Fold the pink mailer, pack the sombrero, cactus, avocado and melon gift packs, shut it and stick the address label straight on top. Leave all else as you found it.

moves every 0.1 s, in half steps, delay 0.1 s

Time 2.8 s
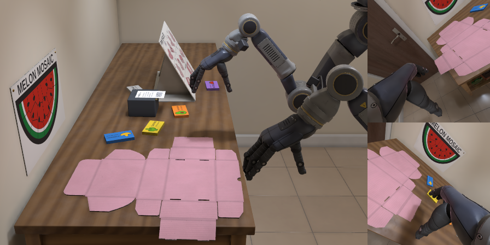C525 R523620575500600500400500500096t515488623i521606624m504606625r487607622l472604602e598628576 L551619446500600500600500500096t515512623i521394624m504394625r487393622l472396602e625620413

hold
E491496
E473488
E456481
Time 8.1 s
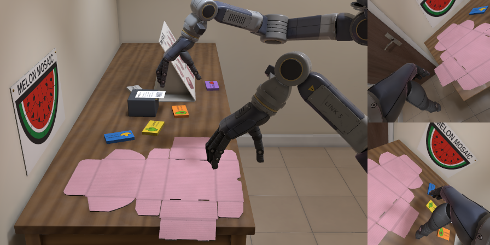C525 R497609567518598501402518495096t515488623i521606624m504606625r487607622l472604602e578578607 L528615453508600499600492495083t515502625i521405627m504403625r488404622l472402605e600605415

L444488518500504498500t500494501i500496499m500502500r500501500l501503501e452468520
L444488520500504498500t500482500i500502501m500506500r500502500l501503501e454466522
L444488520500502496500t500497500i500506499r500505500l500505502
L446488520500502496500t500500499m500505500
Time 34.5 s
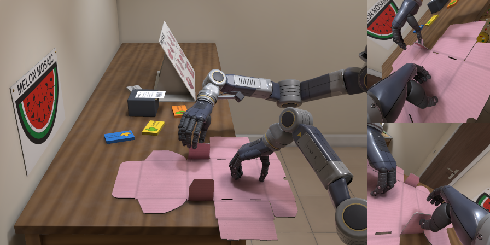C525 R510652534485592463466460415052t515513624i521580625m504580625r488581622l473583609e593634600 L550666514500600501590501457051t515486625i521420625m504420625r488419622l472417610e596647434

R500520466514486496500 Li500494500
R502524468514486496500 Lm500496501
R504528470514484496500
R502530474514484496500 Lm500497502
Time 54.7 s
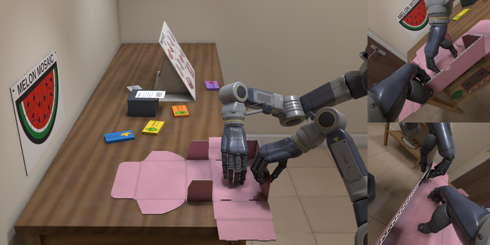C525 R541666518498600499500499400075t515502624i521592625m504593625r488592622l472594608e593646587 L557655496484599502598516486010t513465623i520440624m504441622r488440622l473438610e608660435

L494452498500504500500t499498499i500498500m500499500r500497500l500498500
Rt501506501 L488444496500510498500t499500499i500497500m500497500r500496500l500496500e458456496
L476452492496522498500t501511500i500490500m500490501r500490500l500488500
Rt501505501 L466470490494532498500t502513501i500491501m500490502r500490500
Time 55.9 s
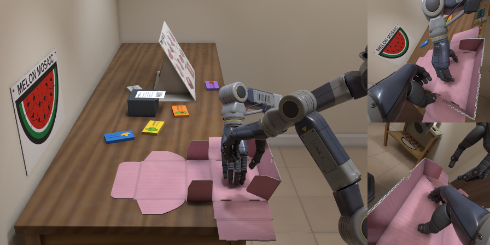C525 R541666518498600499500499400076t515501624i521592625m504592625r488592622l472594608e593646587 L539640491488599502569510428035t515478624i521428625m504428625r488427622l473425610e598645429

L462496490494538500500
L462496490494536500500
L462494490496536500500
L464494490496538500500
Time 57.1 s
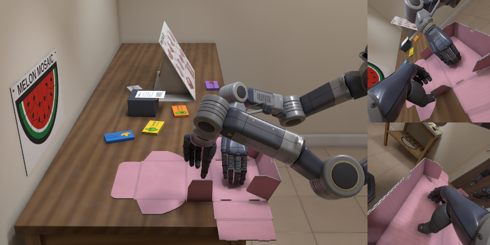C525 R541666518498600499500499400076t515501625i521592625m504592625r488592622l472594608e593646587 L511645486490599500505500400033t515477624i521429625m504429625r488428622l473426610e582621442

L498504498500500502500
hold
L498504500t500498500i500502500m500502500r500503500l500502500
L498518502t500497500i500501500m500501500l500503499
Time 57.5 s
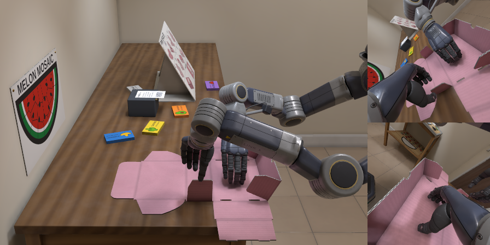C525 R541666518498600499500499400076t515501625i521592625m504592625r488592622l472594608e593646587 L511645486489599500505500400032t515477624i521429625m504430625r488429622l473426610e583622442

L498536504t500498500m500502500l500501500e502512498
L498546504t500497500i500504500m500504500r500503500l500504500
L498544504
L498530502t500501500i500501500m499500500
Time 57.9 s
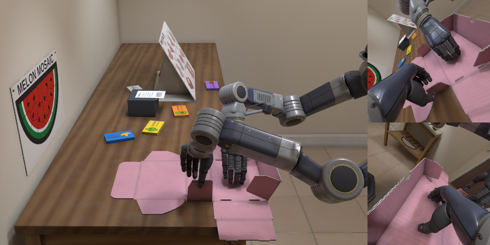C525 R541666518498600499500499400076t515501625i521592625m504592625r488592622l472594608e593646587 L511654487489599500506500400025t515473624i521433625m504434625r488433622l473431610e584626442

Lt500494499i500501500m500501500
Rm499509501 Lt500499500
Lt500496500i500502500r500503500l500503500
Rm499509502 Lt500500501m500502500
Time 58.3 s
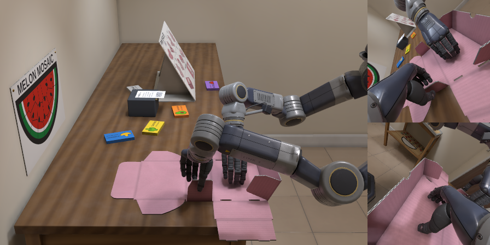C525 R541666518498600499500499400076t515501625i521592625m504592625r488592622l472594608e593646587 L511655487489599500505500400022t515471624i521434625m504434625r488434622l472432609e584626442

Lt500497500
Lt501490497i499505499m500504499
Lt500499500i500499500m500501500
Rt501505500 Lt500494498i500503499m500502499
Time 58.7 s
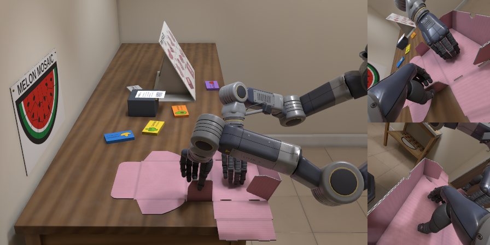C525 R541666518498600499500499400076t515502625i521592625m504592625r488592622l472594608e593646587 L511655487489599500505500400013t516465623i521437625m504437625r488436622l472434610e584626442

Lt499503502i500500501m500501501r500502500l500503500
Lt499501501i500502501m500503501r500503500
Rm499509501 Li500502501
Lt500497499i500501499m500501499
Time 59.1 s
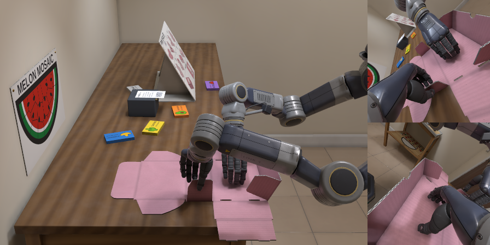C525 R541666518498600499500499400076t515501624i521592625m504592625r488592622l472594608e594646587 L511655487489599500505500400013t515467624i521438626m504440626r488439622l472437609e584626442

Lt501490497i500504498m500503498r500503500l500503500
Lt501500500i500501500m500501500
Rt500504501 Lt501496499i500503500m500502500
Lt501491497i500506499m500503499
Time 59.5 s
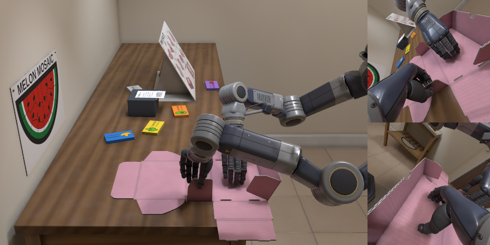C525 R541666518498600499500499400076t515502624i521592625m504593625r488592622l472594608e593646587 L511655487489599500505500400007t516463623i521440625m504441625r488442622l472440609e584626442

Lt501484494i499509497m500505498
Lr500503500l500502500
Lm500505498r500505500l500504500
Li500506498r500503499
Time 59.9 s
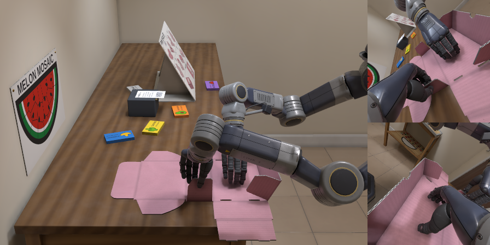C525 R541666518498600499500499400076t515502624i521592625m504592625r488592622l472594608e593646587 L511655487489599500505500400000t516457622i520444624m504443624r488443622l472442610e584626442

L500500500m500505498r500504499
L512494498500500508500i500506498l500501500
L526488498498500516500t501488495r500503499l500501500
L534486498498500520500t502488495i500506498m501505498
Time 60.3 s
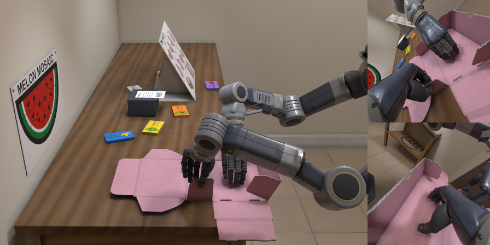C525 R541666518498600499500499400076t515501624i521592625m504592625r488592622l472594608e593646587 L513654487483598499505500400000t515458622i521445624m504444624r487444622l472444610e586631438

L538488498500500522500t502487495
L542492498500500522500i500506498l500501500
L542496500498500520500
L542500500498500520500t504485494m500504499e536538472
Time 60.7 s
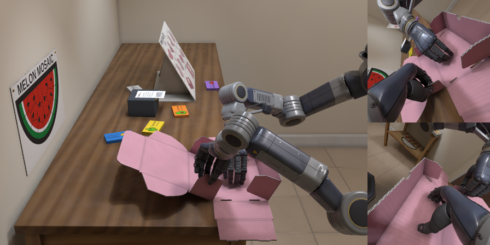C525 R541666518498600499500499400076t515501624i521592625m504592625r488592622l472594608e593646587 L521652487466594498505500400000t514459622i521445624m504444624r487444622l472445609e594641431

L542506500500500520500i499506498
Rm498509501 L542512498500500520500
L540516500498500520500i499507497m500505498l500501500
L538520500498500520500t505485494
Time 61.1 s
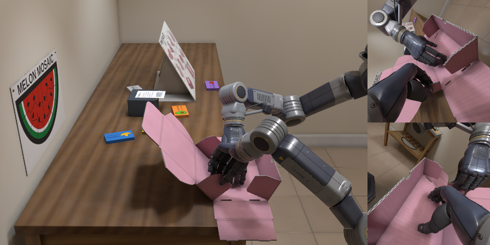C525 R541666518498600499500499400076t515501624i521592625m504592625r488592622l472594608e593646587 L528653487450587497505500400000t514458622i520445624m504444625r487444622l472446609e604651427

L536524498500500518500
L532528498500500516500
L526530500498500512500
L516522500498500506500
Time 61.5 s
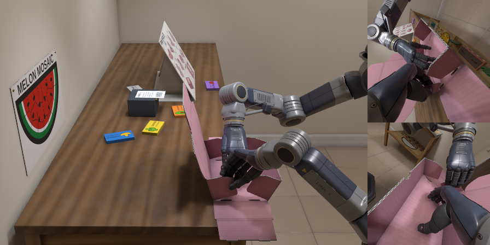C525 R541666518498600499500499400076t515501624i521592625m504592625r488592622l472594608e593646587 L535657487438579497505500400000t514458622i520445624m504445624r487444622l472447609e615660427

L506512498
Rt501504500
Rm498509502
R502532500
R502508500
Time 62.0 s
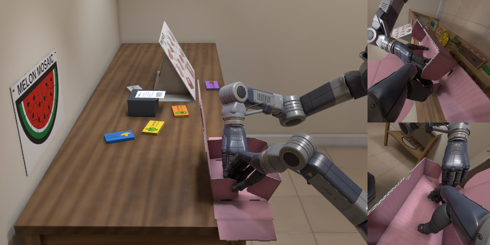C525 R541666518498600499500499400076t515501624i521592625m504593625r488592622l472594608e593646587 L535658487437578497505500400000t514458623i520445624m504445624r487444622l472447609e616661427

R502480500i500499500m499505501r500499500l500499500 Lt506485494
R502448498t500501500i500498500m500501500 L502506498
R504422498t500501500i500496500m501501499r500498500l500498501
R504412500m501493499r500496500l500498501
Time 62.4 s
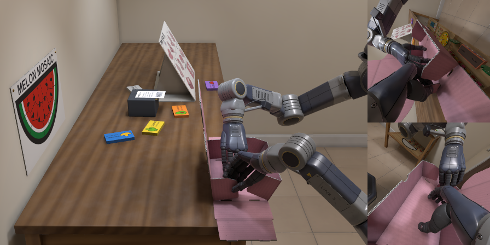C525 R541658518500600500500500400074t515505624i521591625m503596626r488592622l473592608e590641586 L535658486438578497505500400000t515458623i520445624m504445624r487444622l472446609e616661427

R504410506498500500500t500504500m501500499r500497500e476450502
R506422524488500500500t500515500i500493501m501497500l500498501e492470518
R512440544476502500500t499500500i500499500m500496500
R516466558468502500500i500501500
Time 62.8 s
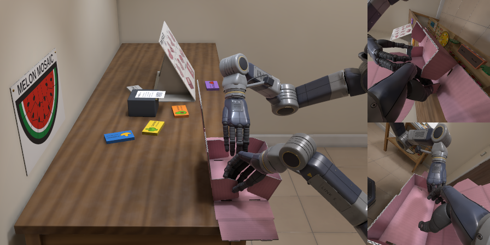C525 R542640521499600493500493400062t515513625i521585626m504594625r488589622l472590609e589636590 L535658486438578497505500400000t515458623i520445624m504445624r487444622l472446609e616661427

R518490562464502500500t500490500i500505500r500501500l500502499
R518504562464502500500i500503500
R518508562464502500500t500496500i500503500m500501500r500503500l500503499
R518510560464500500500t500498500
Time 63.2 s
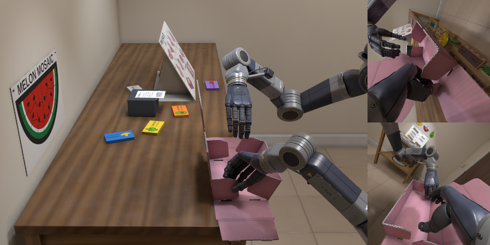C525 R546638534498594467499467406070t515505625i521589626m504590625r488589622l473589609e599648597 L535658486438578497505500400000t515458622i520445624m504445624r487444622l472446609e616661427

R516510558466500498500
R510506538478502498500
hold
hold
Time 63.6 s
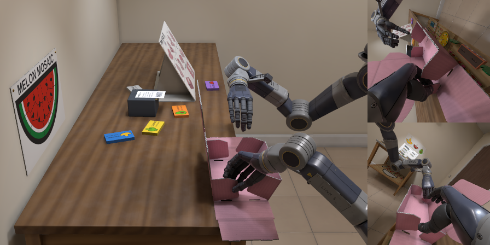C525 R548639543498585448497448415072t515503625i521591626m504591625r488591622l472593608e606655598 L535658487438578497505500400000t515458622i520445624m504445624r487444622l472446609e616661427

hold
Lt506485494m500504499
R502500500
hold
R504500498
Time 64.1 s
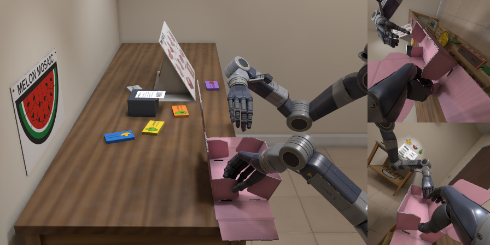C525 R548639543498586448497448414073t515503625i521591626m504591625r488591622l472593608e606655598 L535658487438578497505500400000t515458623i520445624m504445625r487444622l472446609e616661427

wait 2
R502498500
hold
Rt503501500i500503499
Rt529518500i501511498m500509501r500503500
Rt552543488i503533488m500527499r499515498l498505498
